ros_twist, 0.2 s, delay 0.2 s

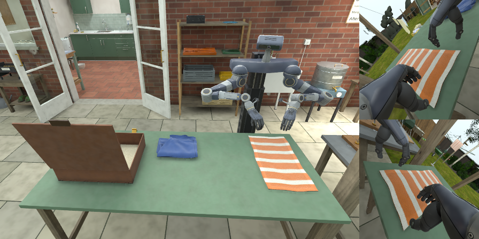R 390 -100 909, 7 7 -99, 83 55 10, 58, tips 15 10 124, 21 83 125, 4 84 125, -13 84 122, -28 86 109. L 390 101 909, 8 -8 -99, -83 55 -11, 59, tips 15 -10 124, 21 -83 126, 4 -84 125, -13 -84 122, -28 -86 109. Base. Camera 1671 -611 1744, -85 -5 -52, -5 100 -2

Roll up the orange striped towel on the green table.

right_twist: {linear: {x: 0.013, y: 0.001, z: -0.056}, angular: {x: 0.11, y: 0.02, z: -0.59}}
right_gripper: {position: 0.061}
right_thumb: {thumb_x: 0.000, thumb_y: 0.000, thumb_z: 0.000}
right_index: {index_x: 0.000, index_y: 0.000, index_z: 0.000}
right_middle: {middle_x: 0.000, middle_y: 0.000, middle_z: 0.000}
right_ring: {ring_x: 0.000, ring_y: 0.010, ring_z: 0.000}
right_little: {little_x: 0.000, little_y: 0.000, little_z: 0.000}
left_twist: {linear: {x: 0.019, y: -0.004, z: -0.057}, angular: {x: -0.12, y: 0.07, z: 0.55}}
left_gripper: {position: 0.061}
left_thumb: {thumb_x: 0.000, thumb_y: 0.000, thumb_z: 0.000}
left_index: {index_x: 0.000, index_y: -0.010, index_z: 0.000}
left_middle: {middle_x: 0.000, middle_y: -0.011, middle_z: 0.000}
left_ring: {ring_x: 0.000, ring_y: 0.000, ring_z: 0.000}
left_little: {little_x: 0.002, little_y: -0.006, little_z: 0.000}
cmd_vel: {linear: {x: 0.000, y: 0.000}, angular: {z: 0.00}}
